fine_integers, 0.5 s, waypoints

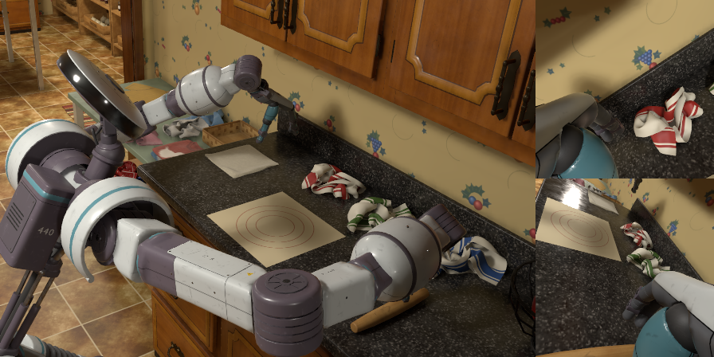R 644 -533 1040, 1 0 -100, 57 82 0, 91, tips 22 3 153, 30 113 154, 6 114 154. L 813 170 1110, 0 0 -100, -100 0 0, 119, tips 22 14 152, 30 -130 154, 6 -130 154. Base. Camera -399 -1274 1957, 56 68 -47, 79 -61 6
64407,-53307,103951,9433,29913,54,9055,2172,259,15341,2976,11303,15433,587,11404,15439,81278,17040,110990,22224,-22202,-10,11900,2155,1360,15192,2990,-12964,15358,580,-13016,15447,0,0,0

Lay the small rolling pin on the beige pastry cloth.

65049,-52402,101621,4690,31035,65,7906,2143,1180,15347,2971,10552,15446,589,10925,15440,81280,17020,110990,22216,-22200,-5,11900,2155,1360,15192,2990,-12964,15358,580,-13016,15447,0,-1,0
